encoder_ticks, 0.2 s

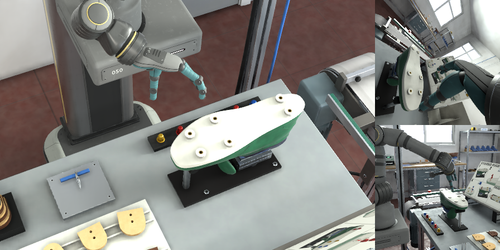R joints 53 -6 25 122 68 63 -120, 445 -20 285, 36 14 -92, 53 78 33, 81, tips 13 -10 103, 20 89 104, 6 90 105. Torso joints 570. Base. Camera 1105 -370 1223, -51 29 -81, 44 90 5
2654,1985,2334,3432,2822,2762,683,81,13,-10,103,20,89,104,6,90,105,570,0,0,2048

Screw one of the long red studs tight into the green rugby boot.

2597,1972,2375,3468,2795,2741,484,81,13,-10,103,20,89,104,6,90,105,570,0,0,2048
